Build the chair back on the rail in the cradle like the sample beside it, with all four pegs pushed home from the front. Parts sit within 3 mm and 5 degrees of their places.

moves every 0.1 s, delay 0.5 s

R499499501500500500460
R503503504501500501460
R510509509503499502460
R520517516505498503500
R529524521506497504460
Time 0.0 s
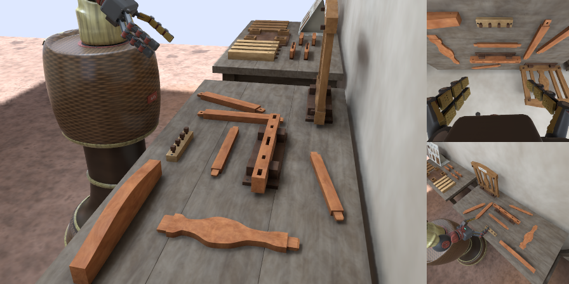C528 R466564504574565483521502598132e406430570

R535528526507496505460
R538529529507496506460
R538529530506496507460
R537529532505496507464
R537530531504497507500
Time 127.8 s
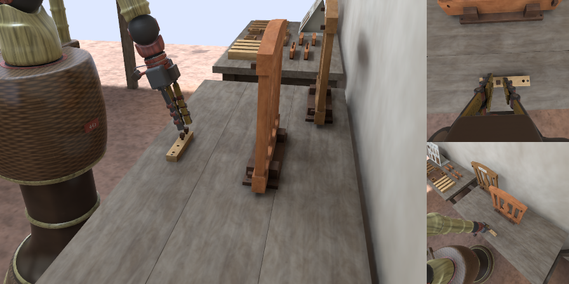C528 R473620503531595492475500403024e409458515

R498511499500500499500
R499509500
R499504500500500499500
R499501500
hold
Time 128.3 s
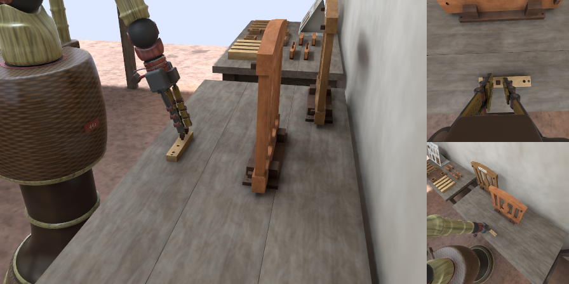C528 R473622503532594492476500403024e408461515

hold
R499498499500500500476
hold
hold
hold
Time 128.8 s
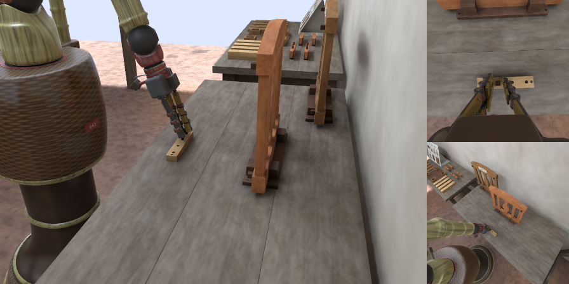C528 R473626503533594492476500403024e407466515

hold
hold
hold
hold
hold
hold
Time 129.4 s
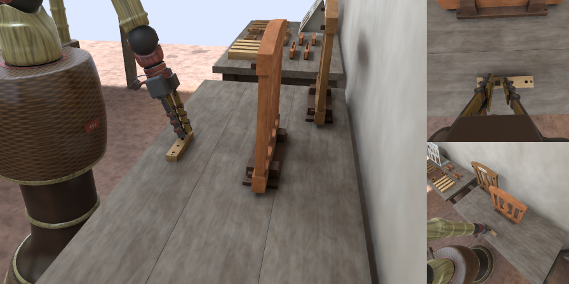C528 R473626503533594492476500403022e407466515

hold
R499496500
R499492500
R499488500
R499486499
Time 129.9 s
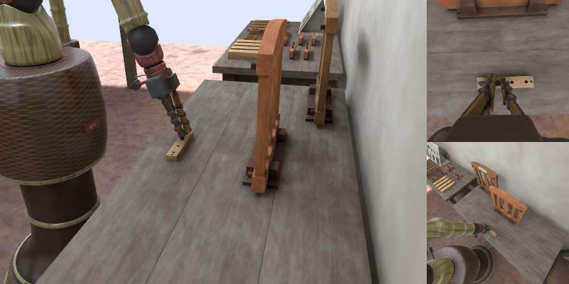C528 R473626503533594492476500403012e407466515

R498486499
R499487500
R500489500
R499492499
R499495499
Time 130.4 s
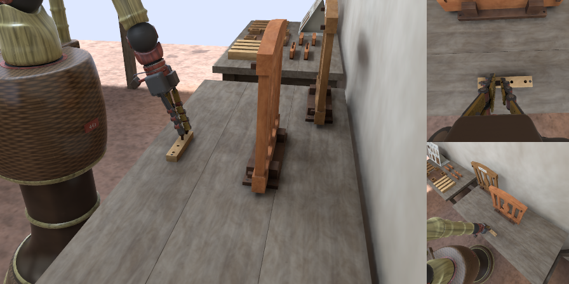C528 R473623503533594492476500403012e406463515

hold
hold
hold
R499497502501494500500
R499495505502488500500
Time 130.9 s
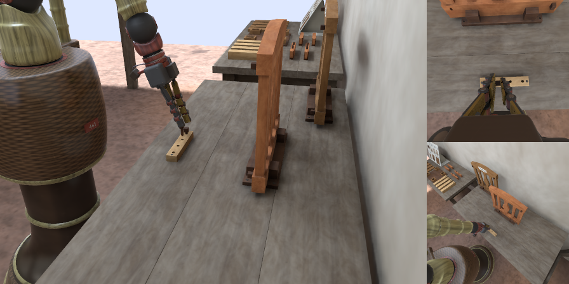C528 R473618503533594492476500403012e407458515

R500492509503481501500
R501490514503476503500
R503489518503472505500
R503490520502471506500
R503490519500471507500
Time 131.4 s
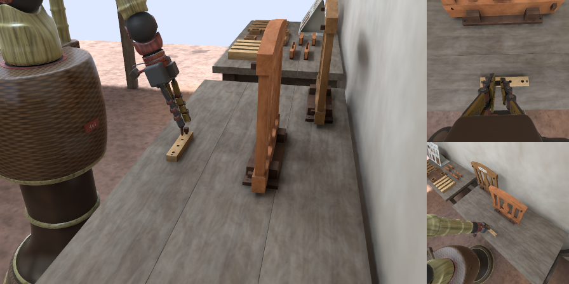C528 R473617503533594493479500402012e406457515

R503490517499471507500
R503491513497472508500
R503492509494473508500
R504493505491475507500
R504494502489476506500
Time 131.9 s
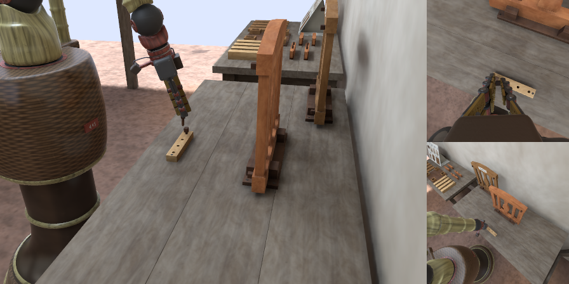C528 R475613511525596511523505403012e409454513

R504496498487477505500
R505498495486477504500
R506500493484478503500
R506501493483479502500
R507503493482479501500
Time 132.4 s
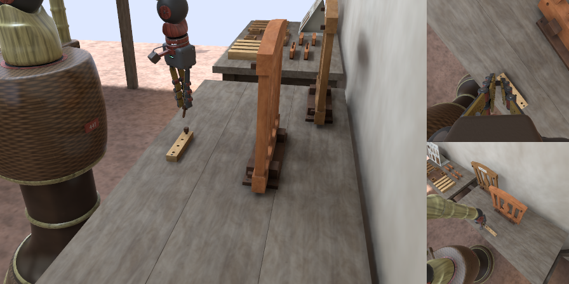C528 R477609518505599510568504426012e421449516

R508504493482479499500
R509505494482479498500
R510506496482479497500
R512507499482479496500
R513509501482478495500
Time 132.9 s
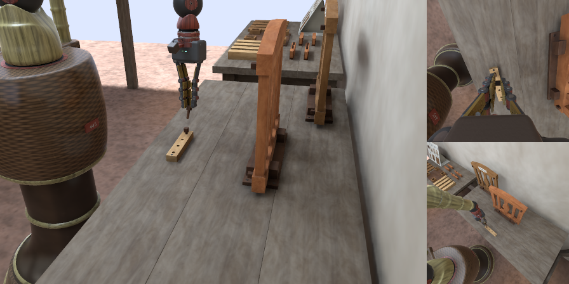C528 R480609516498599483592495461012e426451524

R514510503482477495500
R515511504483477495500
R517512507483477494500
R518513509484476494500
R520513512485475494500
